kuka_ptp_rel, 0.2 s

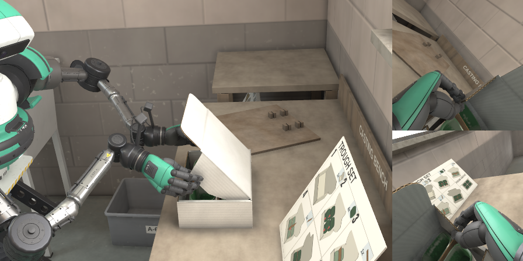R joints 50 25 -61 110 -18 -92 146, 596 -68 149, 83 32 -46, 37 -93 0, 0, tips 15 40 124, 20 56 126, 4 53 125, -12 51 120, -27 50 109. L joints 68 59 -91 112 151 62 14, 609 203 127, 85 -52 -13, -52 -85 1, 2, tips 13 -35 124, 24 -51 126, 6 -52 126, -10 -43 56, -22 -42 51. Torso joints 230. Base. Camera 741 -1213 832, -11 90 -43, 99 9 -6

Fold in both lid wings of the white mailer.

R: PTP_REL {A1 -0.09, A2 0.14, A3 0.04, A4 0.10, A5 0.00, A6 0.06, A7 0.02}
R: SET_thumb({thumb_x 0.0, thumb_y -8.2, thumb_z 3.3})
R: SET_index({index_x 0.6, index_y 8.2, index_z 3.4})
R: SET_middle({middle_x -0.2, middle_y 1.2, middle_z 1.1})
L: GRIP(0.0)
L: SET_thumb({thumb_x 1.5, thumb_y -0.7, thumb_z -0.3})
